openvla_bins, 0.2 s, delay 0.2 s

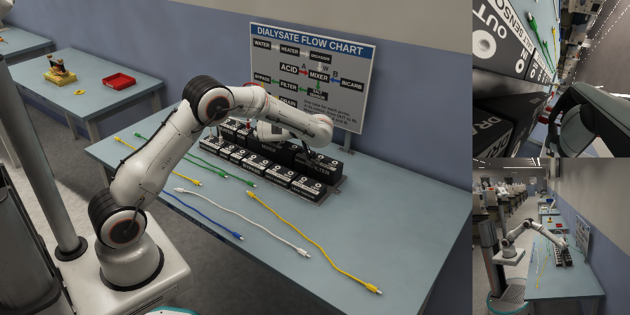R 125 -107 1420, 4 -19 98, -100 1 4, 0, tips 20 55 154, 26 75 157, 9 63 94, -14 59 84, -30 57 76. Base. Camera 836, -5 -82 -57

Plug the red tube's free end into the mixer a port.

129 126 126 128 128 128 0 128 128 128 128 128 128 128 128 129 128 128 128 128 128 129 128 128 128
